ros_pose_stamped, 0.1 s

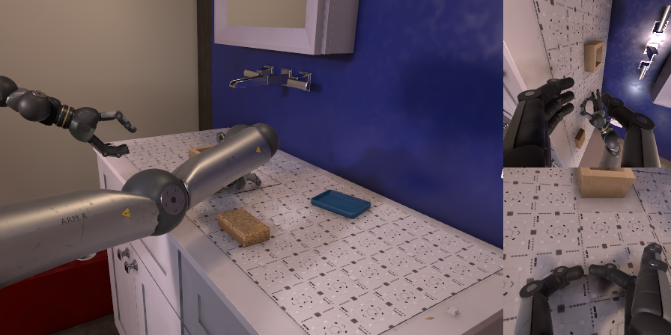R 710 212 901, 20 67 -72, 98 -8 19, 6, tips 0 -14 129, 23 90 139, 0 10 132, -23 89 139. L 514 422 1004, 89 -15 -43, 43 -7 90, 40, tips 0 30 145, 23 -28 146, 0 -28 147, -23 -28 146. Camera 227 -668 1311, 51 79 -34, 85 -53 3
right_pose: {position: {x: 0.7096, y: 0.2122, z: 0.9008}, orientation: {x: -0.658, y: -0.652, z: -0.331, w: 0.180}}
right_gripper: {position: 0.0058}
right_thumb: {thumb_x: 0.0000, thumb_y: -0.0138, thumb_z: 0.1287}
right_index: {index_x: 0.0230, index_y: 0.0904, index_z: 0.1390}
right_middle: {middle_x: 0.0000, middle_y: 0.0097, middle_z: 0.1318}
right_ring: {ring_x: -0.0230, ring_y: 0.0892, ring_z: 0.1388}
left_pose: {position: {x: 0.5141, y: 0.4215, z: 1.0036}, orientation: {x: 0.647, y: 0.546, z: 0.343, w: 0.408}}
left_gripper: {position: 0.0401}
left_thumb: {thumb_x: 0.0000, thumb_y: 0.0299, thumb_z: 0.1447}
left_index: {index_x: 0.0230, index_y: -0.0283, index_z: 0.1462}
left_middle: {middle_x: 0.0000, middle_y: -0.0279, middle_z: 0.1467}
left_ring: {ring_x: -0.0230, ring_y: -0.0279, ring_z: 0.1464}

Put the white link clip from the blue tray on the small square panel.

right_pose: {position: {x: 0.7097, y: 0.2121, z: 0.8999}, orientation: {x: -0.658, y: -0.652, z: -0.331, w: 0.180}}
right_gripper: {position: 0.0000}
right_thumb: {thumb_x: 0.0000, thumb_y: -0.0112, thumb_z: 0.1274}
right_index: {index_x: 0.0230, index_y: 0.0954, index_z: 0.1348}
right_middle: {middle_x: 0.0000, middle_y: 0.0052, middle_z: 0.1294}
right_ring: {ring_x: -0.0230, ring_y: 0.0898, ring_z: 0.1387}
left_pose: {position: {x: 0.5144, y: 0.4215, z: 1.0035}, orientation: {x: 0.647, y: 0.546, z: 0.342, w: 0.408}}
left_thumb: {thumb_x: 0.0000, thumb_y: 0.0302, thumb_z: 0.1446}
left_index: {index_x: 0.0230, index_y: -0.0285, index_z: 0.1464}
left_middle: {middle_x: 0.0000, middle_y: -0.0286, middle_z: 0.1463}
left_ring: {ring_x: -0.0230, ring_y: -0.0282, ring_z: 0.1466}
